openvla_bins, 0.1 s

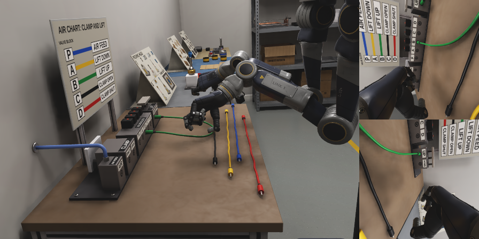R 110 -109 1386, -8 48 87, -99 9 -14, 29, tips 16 17 107, 16 78 107, 6 43 74, -10 40 66, -22 39 60. L 62 41 959, -23 91 -35, 92 9 -37, 29, tips 16 -17 107, 16 -78 108, 6 -44 74, -10 -40 66, -21 -39 60. Base. Camera 1282, -9 -94 -32

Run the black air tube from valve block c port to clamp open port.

136 131 135 129 142 133 77 128 128 128 128 128 128 128 128 128 128 128 128 128 128 128 134 134 124 127 115 124 77 128 128 128 128 128 128 128 128 128 128 128 128 128 128 128 128 128 128
